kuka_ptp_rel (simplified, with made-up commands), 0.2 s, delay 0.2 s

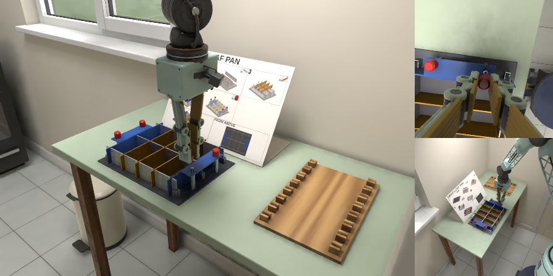R joints 27 36 115 3 30 61, 645 -301 116, 1 3 -100, -100 1 -1, 18. Torso joints 150. Base. Camera 106 -791 542, 69 55 -47, 62 -78 -1

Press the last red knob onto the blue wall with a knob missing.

PTP_REL {A1 0.02, A2 0.05, A3 -0.06, A4 0.00, A5 0.04, A6 -0.02}
GRIP(0.2)
